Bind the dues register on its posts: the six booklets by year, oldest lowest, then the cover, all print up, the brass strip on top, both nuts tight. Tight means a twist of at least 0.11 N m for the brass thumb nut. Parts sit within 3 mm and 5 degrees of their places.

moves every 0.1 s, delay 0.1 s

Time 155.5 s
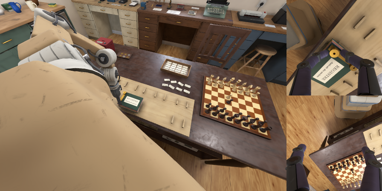C556 R598572232500600500438500579126t500426646i500574647e606498179 L459641336499600501445499584027t500522646i500479647e417541350 E552556

L500499499500437500500
L500498499500437500500
L499498499500437500500
L499498499500437500500
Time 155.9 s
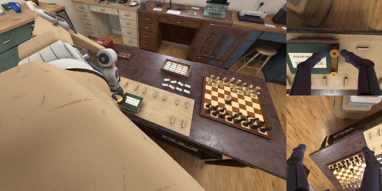C556 R598572232500600500438500579126t500426646i500574647e606498179 L459641336499600500401499511027t500522646i500479647e417541350 E552556

L499499499500436500500
L500500499500436500500
L500500499500437500500t500495500i500505500
L500500499500438500500
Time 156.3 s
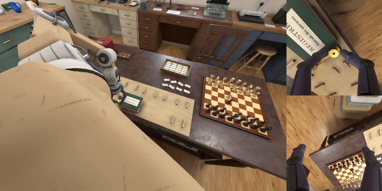C556 R598572232500600500438500579126t500426646i500574647e606498179 L459641336499600499429499429025t500521646i500479647e416541350 E552556

L499499500500444500500t500495500i500505500
L499499499500485500500t500498499i500502499
L500499499500531500500t500496498i500506497
L500499499501559500500t500492497i500511496
